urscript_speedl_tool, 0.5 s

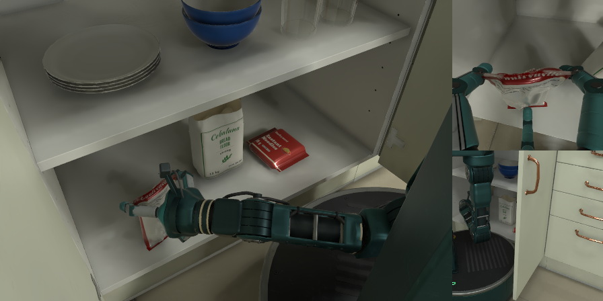R -148 637 500, -56 56 61, 83 41 38, 110, tips 0 -71 152, 55 32 152, -48 27 153. Camera 739, -1 69 72, 100 2 0

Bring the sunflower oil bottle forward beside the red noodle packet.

speedl(in_tool([0.001, 0.000, -0.001, 0.00, 0.00, 0.00]), a=5)
rq_move(0)
set_thumb([0.000, -0.045, -0.012])
set_index([0.047, 0.028, -0.009])
set_middle([-0.057, 0.033, -0.011])
